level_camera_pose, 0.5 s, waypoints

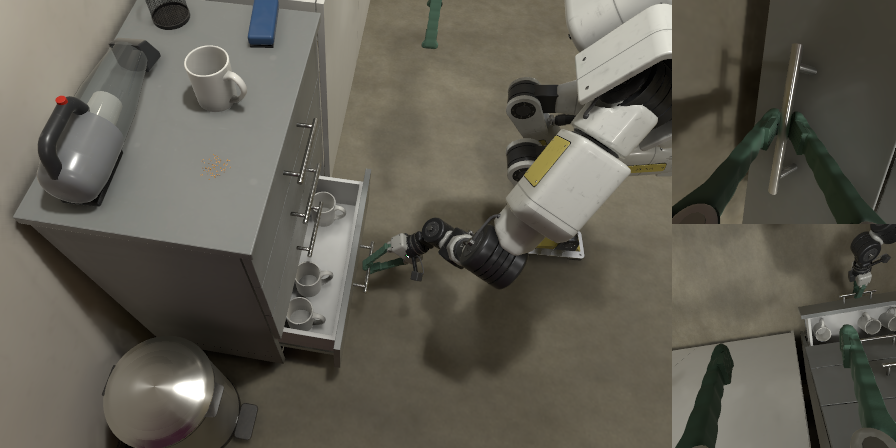R 209 748 937, 3 100 0, -17 0 -99, 124. L 86 1352 613, -73 67 -7, -68 -72 12, 10. Camera 1521, -1 87 49, 100 1 0
R552687484503600500483500401124 L521838403427567493432428512010

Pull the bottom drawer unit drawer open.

L543838400427568492431428510000
